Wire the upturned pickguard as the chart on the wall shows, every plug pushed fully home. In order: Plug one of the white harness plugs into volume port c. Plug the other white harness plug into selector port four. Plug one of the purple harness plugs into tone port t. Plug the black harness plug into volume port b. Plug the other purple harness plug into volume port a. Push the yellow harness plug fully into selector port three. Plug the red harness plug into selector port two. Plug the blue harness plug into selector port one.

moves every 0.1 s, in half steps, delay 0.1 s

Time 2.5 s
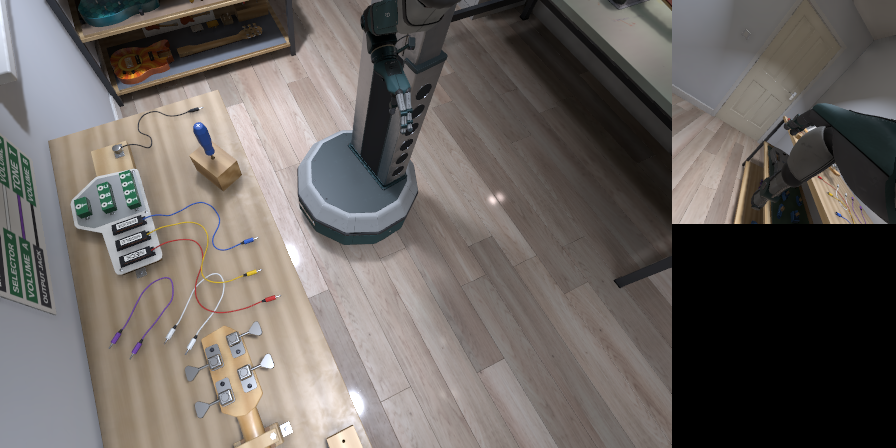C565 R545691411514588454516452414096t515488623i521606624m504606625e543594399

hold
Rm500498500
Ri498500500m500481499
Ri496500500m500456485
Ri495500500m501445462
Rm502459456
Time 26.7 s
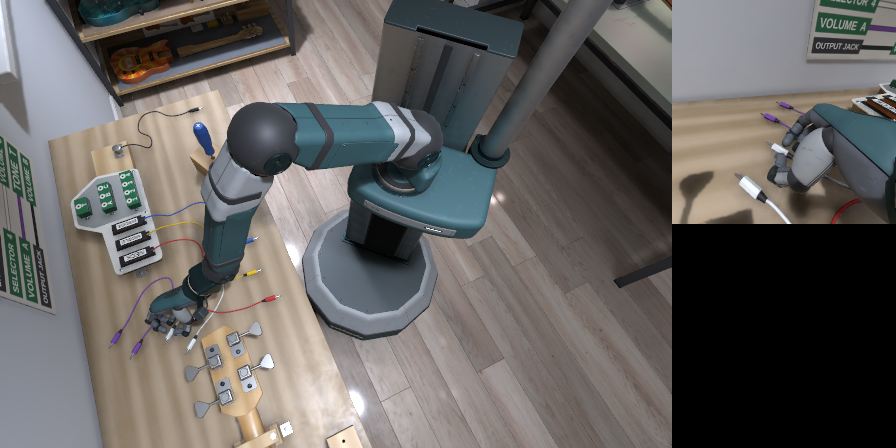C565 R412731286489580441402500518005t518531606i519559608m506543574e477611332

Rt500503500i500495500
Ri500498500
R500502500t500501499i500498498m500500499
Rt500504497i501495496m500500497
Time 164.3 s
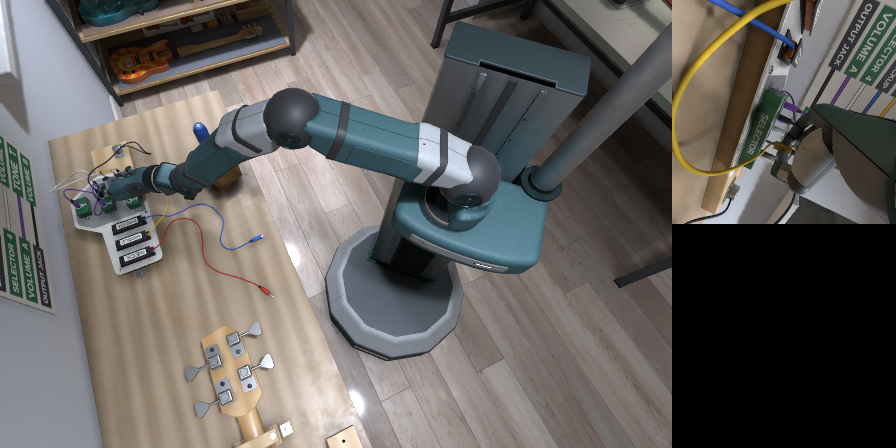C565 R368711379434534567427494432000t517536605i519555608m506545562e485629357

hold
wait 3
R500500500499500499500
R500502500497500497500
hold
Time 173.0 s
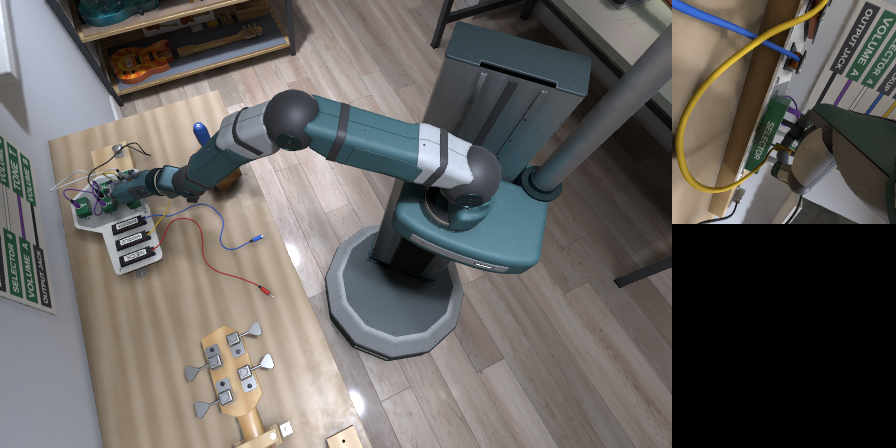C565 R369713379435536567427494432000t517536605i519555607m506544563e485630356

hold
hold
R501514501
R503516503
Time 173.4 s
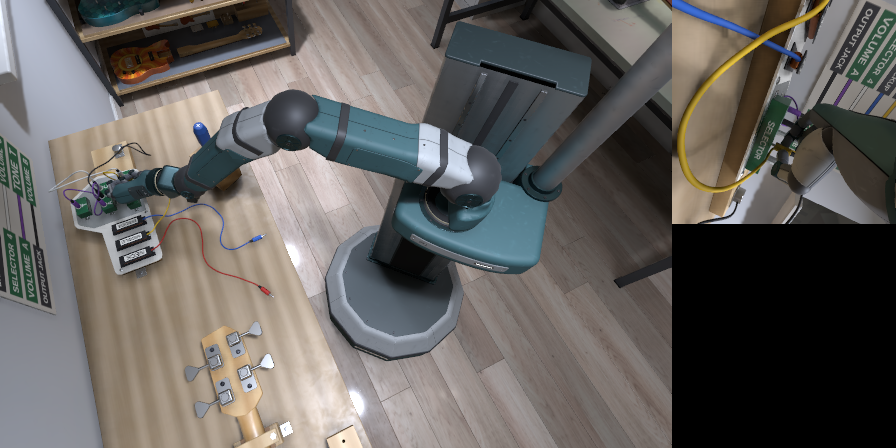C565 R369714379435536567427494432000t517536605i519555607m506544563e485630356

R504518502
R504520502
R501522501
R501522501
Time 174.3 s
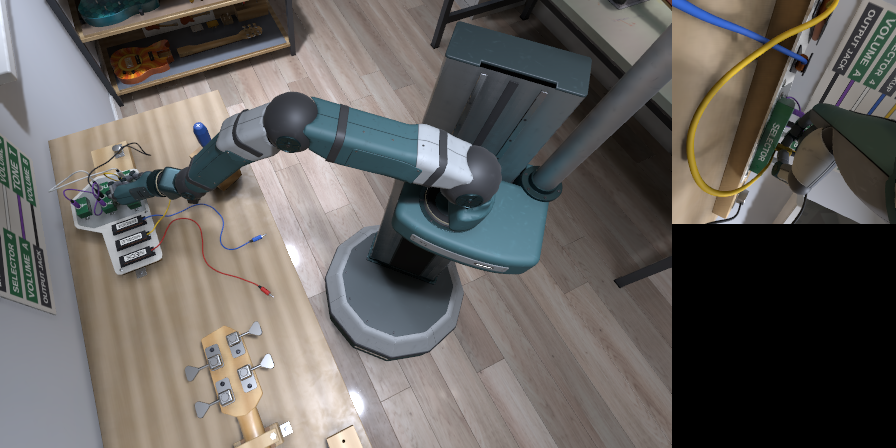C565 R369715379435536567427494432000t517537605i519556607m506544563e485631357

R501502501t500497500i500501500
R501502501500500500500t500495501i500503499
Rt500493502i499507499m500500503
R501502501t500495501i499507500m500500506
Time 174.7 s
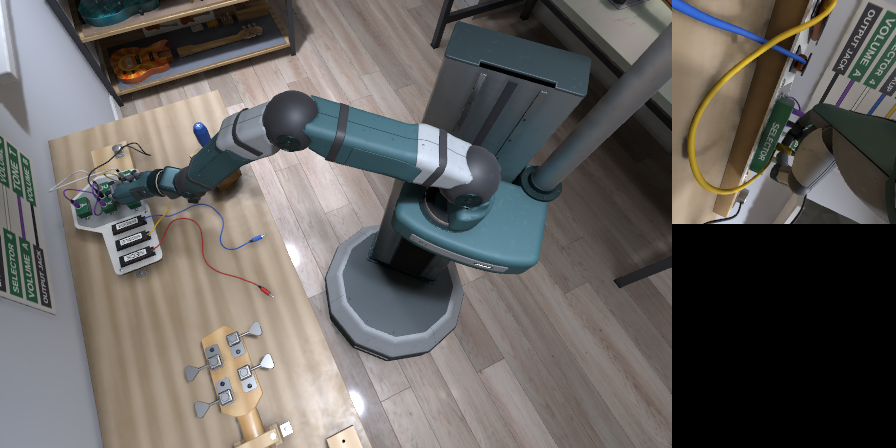C565 R370715379435536567427494432006t516532606i518560607m506544564e485631357

Rt501498500i499506500m500499507
R504498496i500502501m500500506
R512494486500498500500m500500505
R522486476i500499500
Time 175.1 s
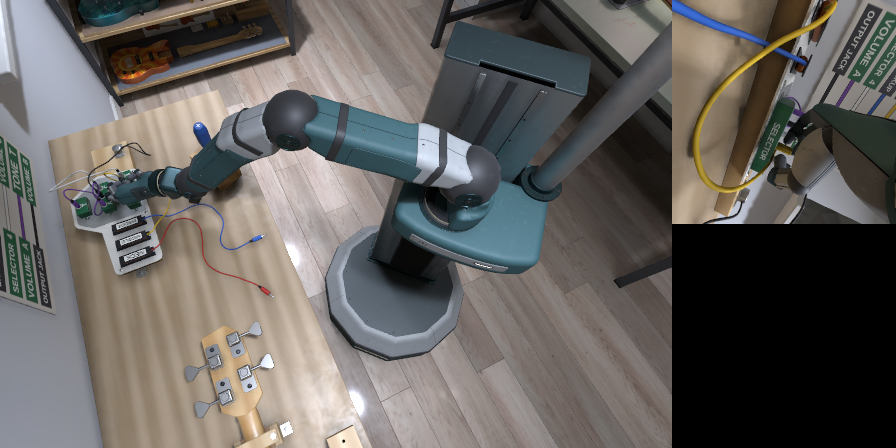C565 R371715378435536567427494432010t517529606i518566608m506544572e485629356

R532480467500496500500i500499500m500500502
R542476460499496499500m500500501
R550472457492496494500
R560474453486498491500
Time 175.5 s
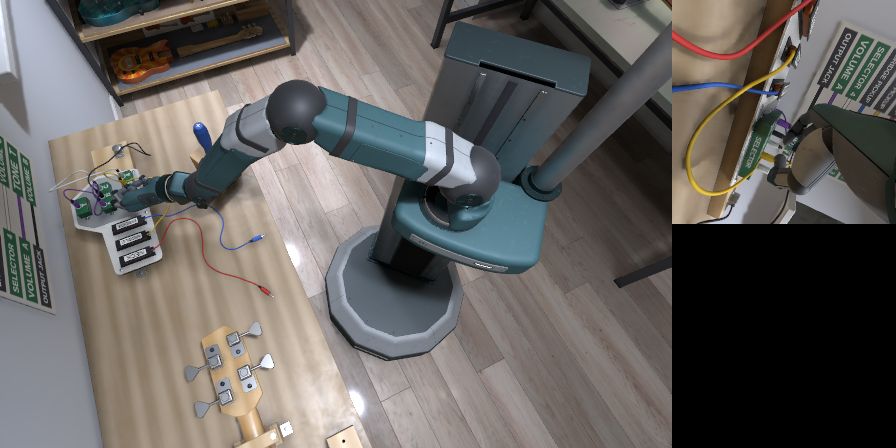C565 R380710369433539564429494430010t517529606i518565608m506543574e489618353

R572484448482498487500
R579494444479500484500
R583500443479500484500
R583504443481500483500
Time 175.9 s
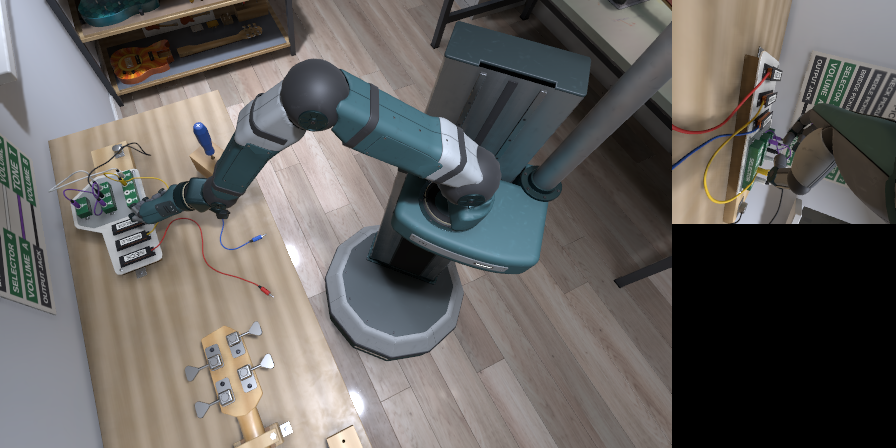C565 R397708357437554556429491430010t517529606i518565608m506543574e497605348

R583508443481500483500
R583510443481500483500
R582512441483500483500
R581514442483500483500
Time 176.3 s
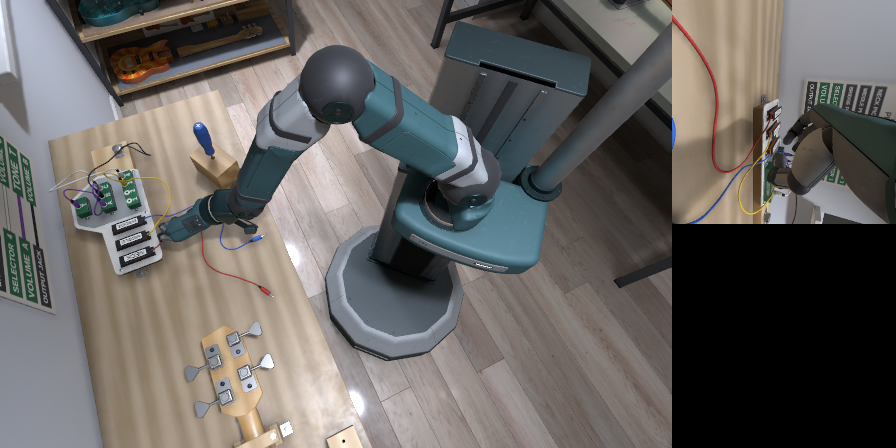C565 R415711344445568547429490431010t517529606i518565608m506543574e504596343

R582516441483500483500
R582516441485500481500
R582518441485498481500
R582520441485498481500
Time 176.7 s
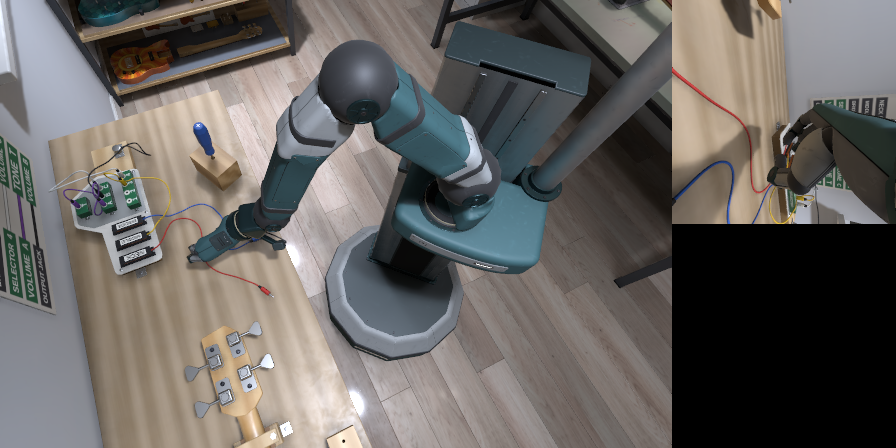C565 R434714331454580538428491431010t517529606i518565608m506543574e510591338

R579522441486500480500
R576524444486500480500
R570522449489500480500
R562522455491500481500
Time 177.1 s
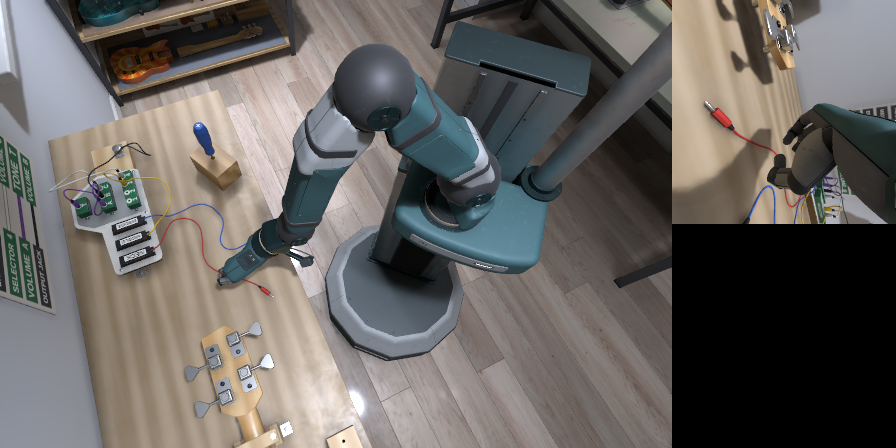C565 R451720320466589530427495431010t517529606i518565608m506543574e514588333

R550524460492500483500
R540524467493500487500
R529524475495502489500
R520522483
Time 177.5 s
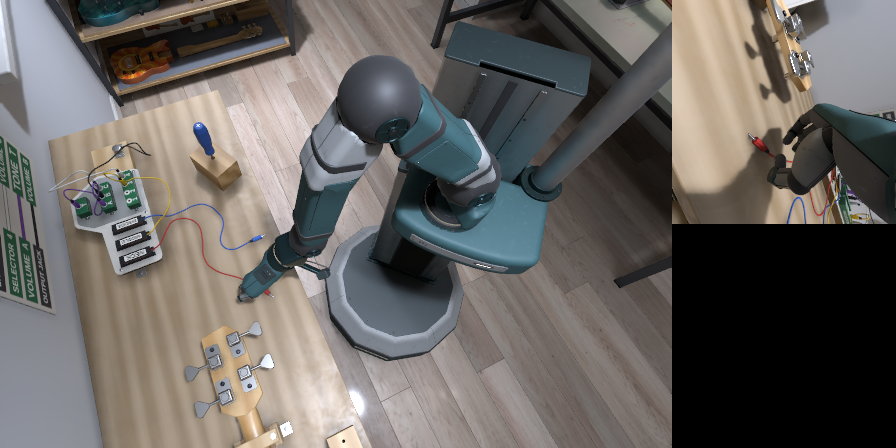C565 R460725313476594526427499432010t517529606i518565608m506543574e514589329

R510512490
R504504496499500499500
hold
hold
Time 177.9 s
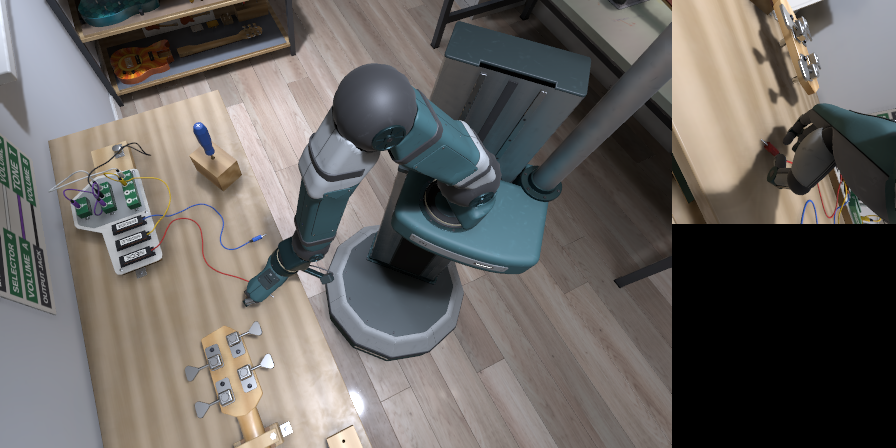C565 R462727312477594525426500432010t517529606i518565608m506543574e513590328

Rt500497500i500502500
R500504500
R501510499
R501512499
R501510499
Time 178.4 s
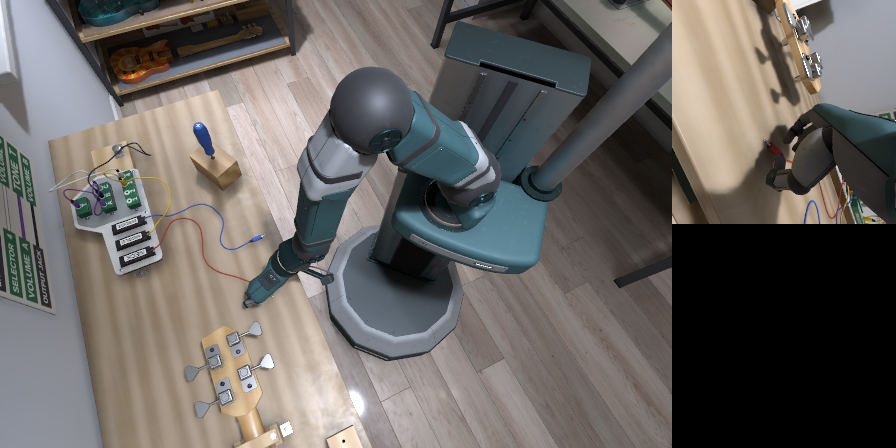C565 R462728312477594525427500432013t517527606i518567608m506544574e511592327

R500510500
R500510500
R500510500
R500510500
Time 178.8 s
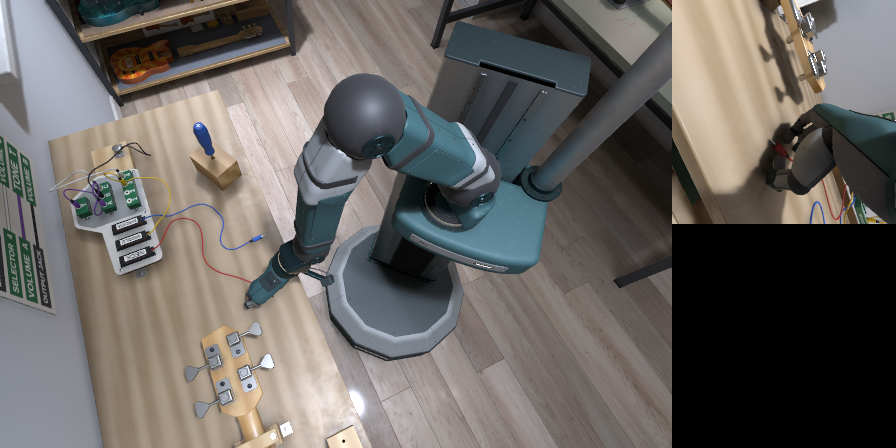C565 R462731312477594525427500432013t517527606i518567608m506544574e510593327

R500510500
R500500500
Ri499502501
hold
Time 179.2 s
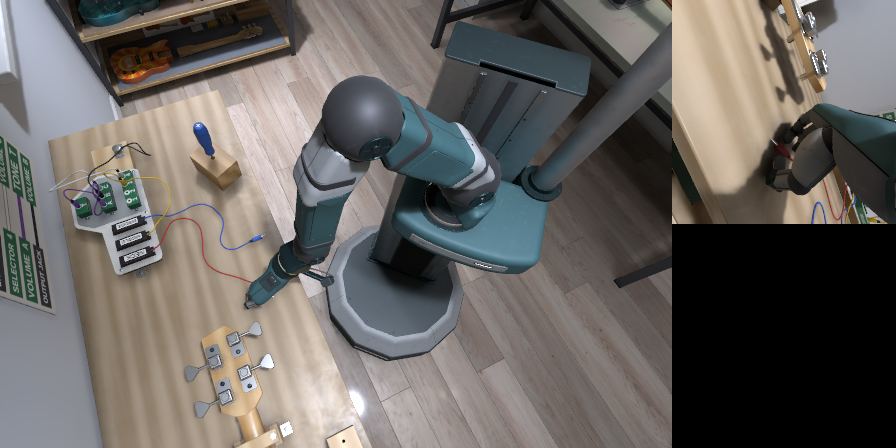C565 R462731312477594525427500432014t517527606i517567607m506544574e510594327

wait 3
R500500500t500503500i500498501
Rt500505501i500496501
Rt500504500i500495500
Rt500503500i500495500
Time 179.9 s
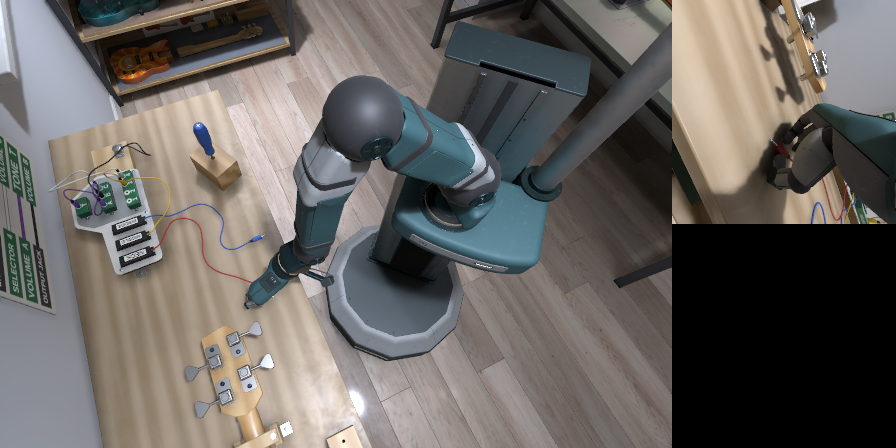C565 R462731311477594524427500432008t517530607i518564608m506543574e510593327

Ri500495500
Rt500502500i500495500
Rt500497500i501495500
Rt500496500i501495500
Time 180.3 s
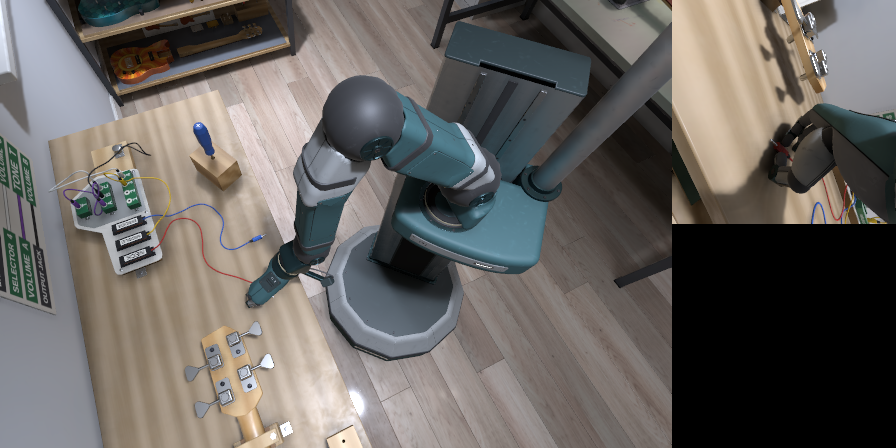C565 R462731312477594525427500432004t517532606i518559608m506543574e510593327

Ri500495500
Ri500495500
Ri500495500
Rt500501500i500499500
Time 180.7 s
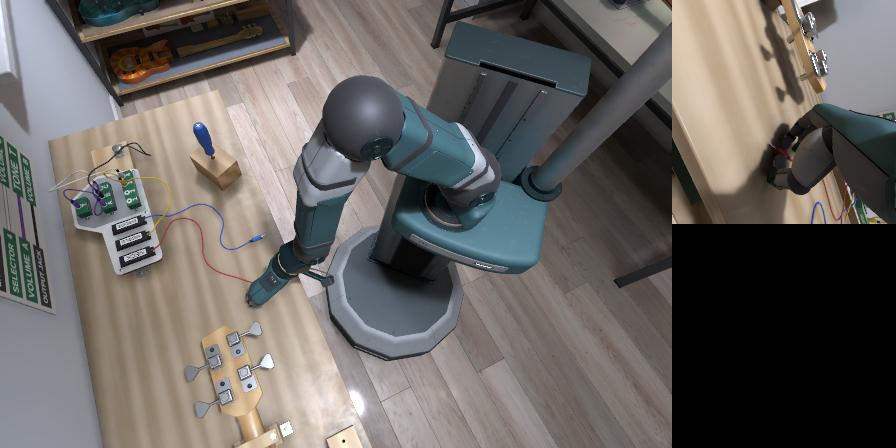C565 R462731312477594525427500432005t517528606i519553608m506543574e510593327

Rt501505498i501498498m500500499
Rt501509497i501495496m500500497
R500504500i501494496
Rt500504498i501495497m500500497
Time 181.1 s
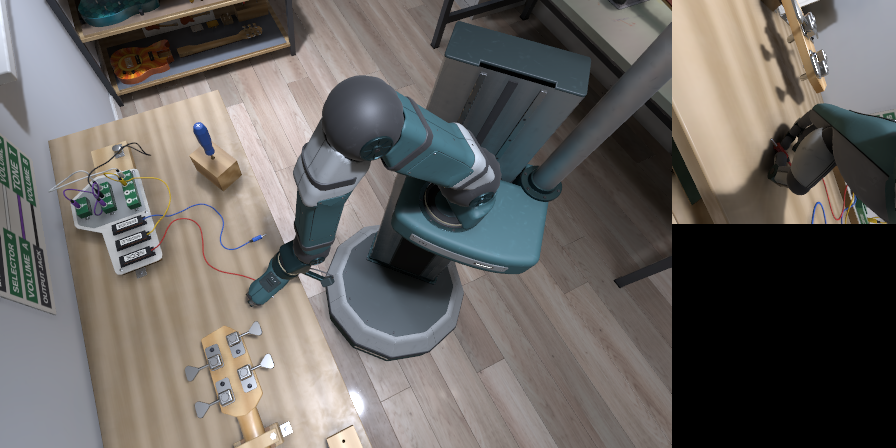C565 R462731312477594524427500432001t518533606i519554607m506544571e509594327

Ri501494497m500500497
Rt499504497i501493496m500500497
Rm500500497
Rm500500497
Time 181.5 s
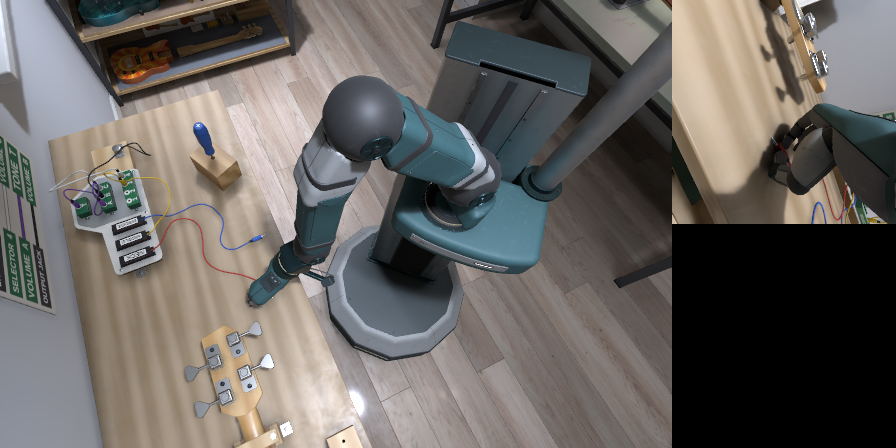C565 R462731311477594524427500432001t518533606i519555607m506544568e510594327

R499504501i502492496m500500497
hold
Rm500500497
hold
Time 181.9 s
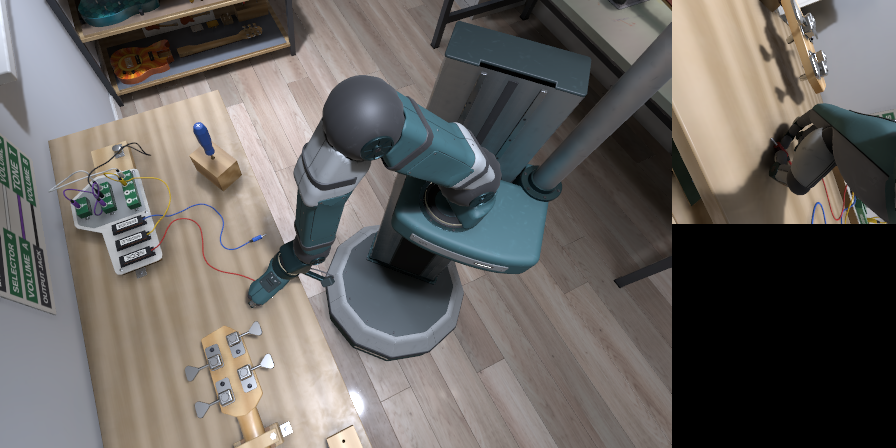C565 R462730311477594524426499432000t518534606i520555608m506544565e510593327

hold
R501504501497506494500m500501499
R501504501490516490500
R499504501486522488500
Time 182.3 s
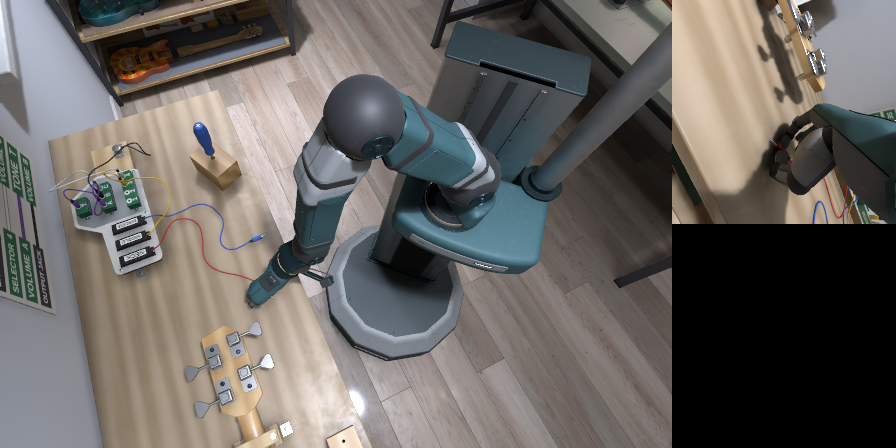C565 R462731311482596522423500437000t518534606i521555608m506544563e510593327

R499504501485526487500
R500502503482528487500
R500502503482530490500
R498502504480530491500
